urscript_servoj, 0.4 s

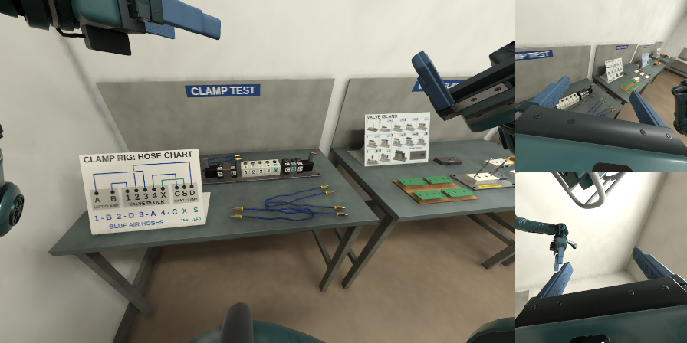R joints 22 56 18 127 -4 47 12, 273 -222 607, -10 83 54, -45 -52 72, 110. L joints 82 32 -26 120 -111 78 28, 442 66 601, 67 -72 -18, -74 -68 -3, 110. Torso joints 455. Base. Camera 117 -8 579, 81 -7 -58, -9 -100 0
servoj([0.3756, 0.9730, 0.3210, 2.2231, -0.0766, 0.8229, 0.2099]) # right
rq_move(0) # right
servoj([1.4388, 0.5625, -0.4574, 2.0890, -1.9313, 1.3647, 0.4857]) # left
rq_move(0) # left
set_torso([0.455])
set_base([0.000, 0.000, 0.0000])

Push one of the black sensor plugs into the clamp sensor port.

servoj([0.5520, 1.0266, 0.0128, 2.1922, 0.4125, 0.3724, 0.2390]) # right
servoj([1.4407, 0.5617, -0.4571, 2.0871, -1.9298, 1.3651, 0.4850]) # left
